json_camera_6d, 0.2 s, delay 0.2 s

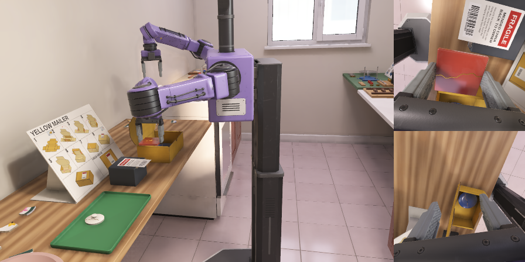R -223 -283 1760, 5 95 30, 98 -10 17, 70. L -189 33 1435, 4 96 29, -98 -2 21, 79. Base. Camera 1439, -5 -95 -30
{"right": {"position": [-0.223, -0.283, 1.760], "rotation": [-0.195, -0.291, 0.937, 0.980, -0.102, 0.173], "gripper": 0.070}, "left": {"position": [-0.189, 0.033, 1.435], "rotation": [-0.206, 0.295, -0.933, -0.978, -0.019, 0.210], "gripper": 0.079}, "base": [0.000, 0.000, 0.000]}

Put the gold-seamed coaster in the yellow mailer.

{"right": {"position": [-0.223, -0.283, 1.760], "rotation": [-0.195, -0.290, 0.937, 0.980, -0.102, 0.173], "gripper": 0.070}, "left": {"position": [-0.181, 0.018, 1.556], "rotation": [-0.223, 0.303, -0.927, -0.974, -0.026, 0.226], "gripper": 0.067}, "base": [0.000, 0.000, 0.000]}
